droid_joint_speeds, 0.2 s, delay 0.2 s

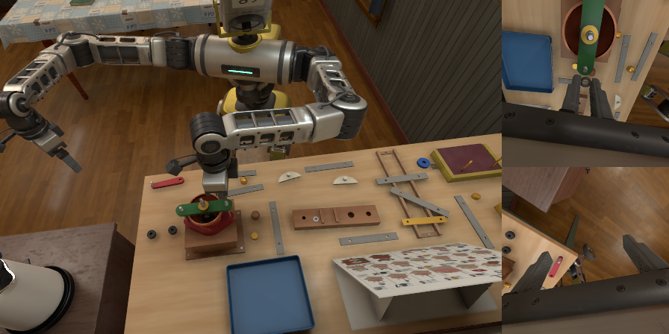R joints 119 68 -111 82 -81 97 33, 447 -454 223, 0 0 -100, -37 -93 0, 107. L joints 105 16 -88 78 -77 99 -13, 476 41 258, 0 0 -100, -97 -23 0, 15. Torso joints 384. Base. Camera 776 206 827, -55 -16 -82, -22 97 -4

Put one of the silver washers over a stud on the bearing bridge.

[0.00, 0.00, 0.00, 0.01, 0.00, 0.00, 0.00, 0.03, -0.10, 0.05, -0.05, 0.10, -0.07, -0.11, 0.05, 0.92, 0.000, 0.000, 0.000, 0.00]
